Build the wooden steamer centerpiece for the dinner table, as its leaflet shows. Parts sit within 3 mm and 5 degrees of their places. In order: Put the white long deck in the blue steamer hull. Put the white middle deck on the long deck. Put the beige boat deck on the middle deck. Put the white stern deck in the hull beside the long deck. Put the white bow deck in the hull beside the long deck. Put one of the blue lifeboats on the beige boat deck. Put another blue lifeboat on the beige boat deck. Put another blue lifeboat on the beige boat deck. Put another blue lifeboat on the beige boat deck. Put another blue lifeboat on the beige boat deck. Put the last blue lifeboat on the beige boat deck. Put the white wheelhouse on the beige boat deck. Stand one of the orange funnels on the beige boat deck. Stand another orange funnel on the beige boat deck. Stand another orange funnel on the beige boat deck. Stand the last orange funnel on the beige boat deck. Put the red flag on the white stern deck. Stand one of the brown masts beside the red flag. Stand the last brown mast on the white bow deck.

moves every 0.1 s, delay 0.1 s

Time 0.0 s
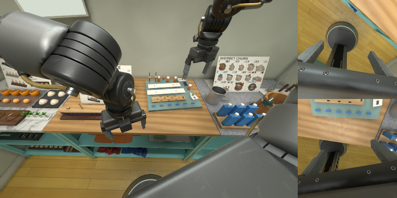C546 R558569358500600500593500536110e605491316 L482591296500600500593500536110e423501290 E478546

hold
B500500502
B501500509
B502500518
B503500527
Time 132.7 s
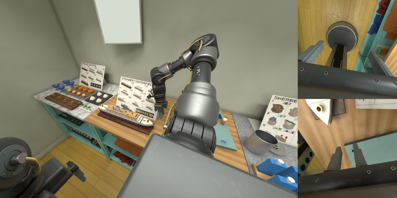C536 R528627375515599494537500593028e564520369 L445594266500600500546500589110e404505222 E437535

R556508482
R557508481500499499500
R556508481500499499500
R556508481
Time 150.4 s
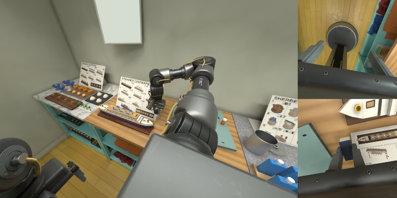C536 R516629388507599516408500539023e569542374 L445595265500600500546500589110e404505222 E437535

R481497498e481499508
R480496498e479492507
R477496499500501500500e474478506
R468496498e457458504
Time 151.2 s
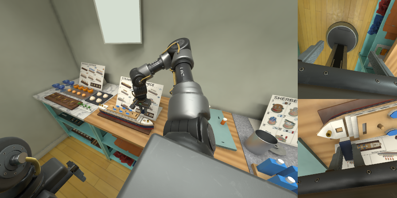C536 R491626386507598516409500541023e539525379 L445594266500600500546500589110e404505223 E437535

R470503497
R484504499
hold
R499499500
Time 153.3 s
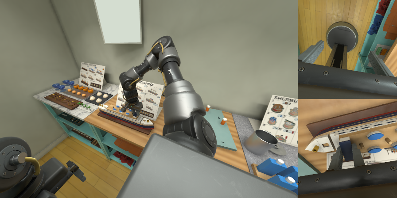C536 R479631385507598516409500541023e521523379 L445594266500600500546500589110e404505222 E437535

hold
hold
R500498500
R500491500
R502484499500500500505
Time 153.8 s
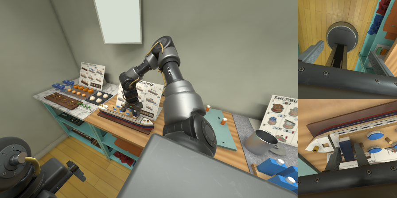C536 R479631385508598516409500541034e521523379 L445594265500600500546500589110e404505222 E437535

R512480498500501500500
R525481497500503500500
R541488496499505501500
R553496495498506501500
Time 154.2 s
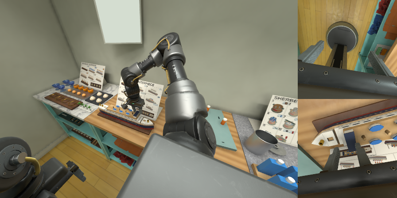C536 R484623385508598516410500543039e529520378 L445594266500600500546500589110e404505222 E437535

R557501495498506500500e562515496
R555503496499506500500e552502488
R553503496499506500500e544487481
R554503496499507500500e541481477
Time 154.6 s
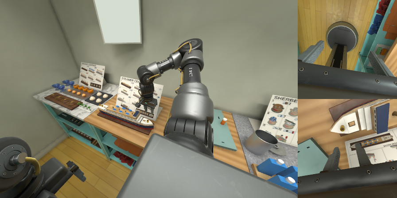C536 R505623382507599513414500550039e553524375 L444594265500600500546500589110e404505222 E437535

R557502497499507500500e539479473
R559503498498507500500
R561504499498507501500
R561504500498507501500
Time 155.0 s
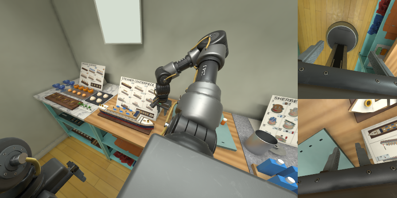C536 R528625381507599510419500558039e570517365 L445595266500600500546500589110e404505223 E437535

R560503499499507501500
R560503499499507500500
R559503500499507500500
R560503500498507501500
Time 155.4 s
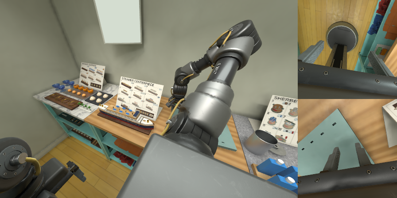C536 R553626381506600508425500566039e582511352 L445594266500600500546500589110e404505222 E437535

R560503500498507501500
R559503500499507501500
R559503501499507501500
R559503500499507501500
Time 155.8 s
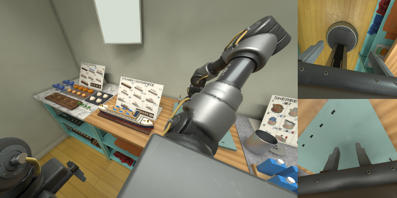C536 R578628381505600505432500573039e590509342 L445594265500600500546500589110e404505222 E437535

R559503500499507501500
R559503500499507501500
R558503501499507501500
R559503501499507501500
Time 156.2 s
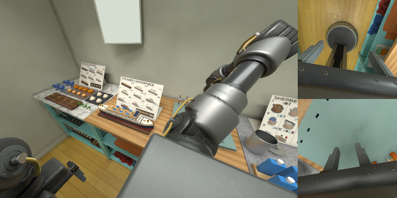C536 R602629381503600503439500580039e596512337 L445594265500600500546500589110e404505222 E437535

R559503501499507501500
R559503500499507501500
R557503500500507501500e513526500
R554503500500507500500e512528501
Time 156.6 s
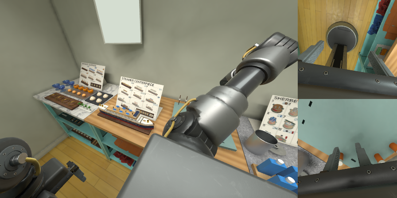C536 R626631382501600501448500585039e600519337 L445594266500600500546500589110e404505222 E437535

R543502500499505500500e508525504
R529501501499503500500e504519506
R516501500500502500500e502511504
hold
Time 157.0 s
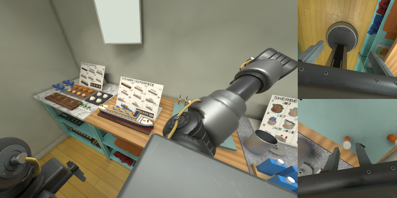C536 R644632382499600500454500589039e604530338 L444594266500600500546500589110e404505222 E437535

hold
hold
R500499500
hold
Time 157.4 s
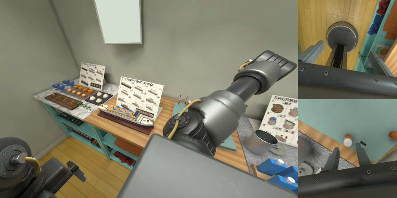C536 R646632382500600500455500589039e604530338 L445594266500600500546500589110e404505222 E437535

R500500500
R500508500
R500519500
R500527501
R500529501
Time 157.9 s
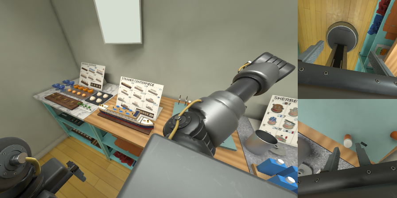C536 R646635382500600500455500589039e605533339 L445594266500600500546500589110e404505223 E437535

R500525501500500499500
R499517500
R499508499
hold
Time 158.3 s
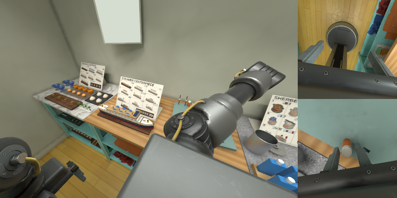C536 R646645382500600500455500589039e606540340 L444594265500600500546500589110e404505222 E437535

hold
R500500500500500500475
hold
hold
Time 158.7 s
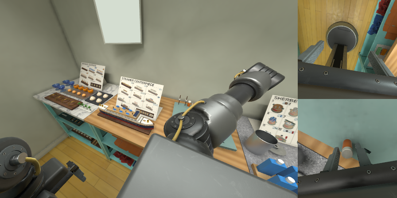C536 R646646382500600500455500589039e606541340 L445594265500600500546500589110e404505222 E437535

hold
hold
hold
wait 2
R492492500
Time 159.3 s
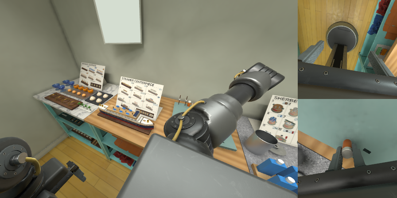C536 R646646382500600500455500589024e606541340 L445594265500600500546500589110e404505222 E437535

R481483500
R466480500500501500500
R453481501
R446484501
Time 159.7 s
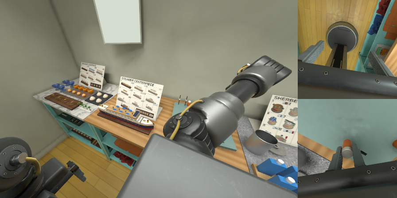C536 R639641382501600500455500590024e605533339 L444594265500600500546500589110e404505222 E437535

R444487502
R444489502500501501500
R445490502
R444490501499501501500
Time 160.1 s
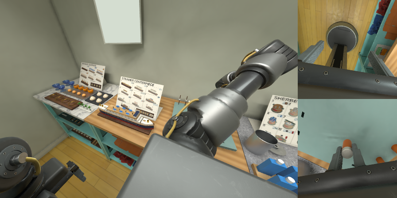C536 R616635383501600500456500590024e602522337 L445594265500600500546500589110e404505222 E437535

R444489501499501500500
R445489502500501500500
R445490502500501501500
R445491502500501501500e491497510
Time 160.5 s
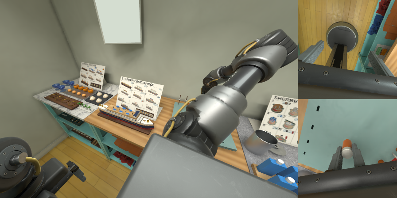C536 R593631384501600500458500591024e597517339 L445594266500600500546500589110e404505222 E437535

R444490501e490499512
R445490501500501500500e488500515
R445490502
R445490502499501501500
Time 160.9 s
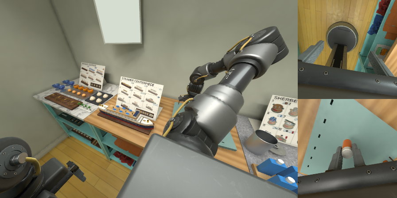C536 R570627385501600500459500591024e593515344 L444594265500600500546500589110e404505222 E437535

R444490502
R444490501500501500500
R445490501500501500500
R445490501
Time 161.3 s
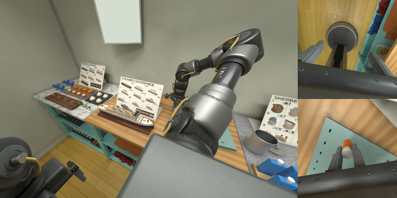C536 R548622386500600500460500592024e586517353 L445594265500600500546500589110e404505222 E437535

R445490502
R444490502500501500500
R445490502e465513528
R446490502500501500500e463509525
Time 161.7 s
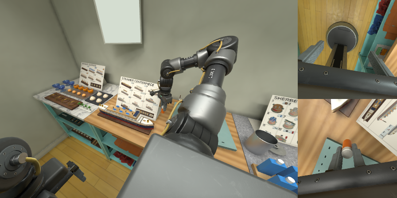C536 R525618387501600500461500592024e575523364 L445594266500600500546500589110e404505222 E437535

R447490502500501501500e461506522
R449490501e458495516
R449491502500501501500e451480510
R447493501
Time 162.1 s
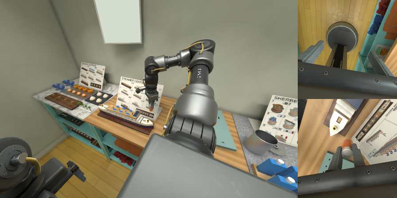C536 R504615387501600500463501593024e559524373 L445594265500600500546500589110e404505222 E437535

R443494501
R444500501
R449508502500501501500
R463514501
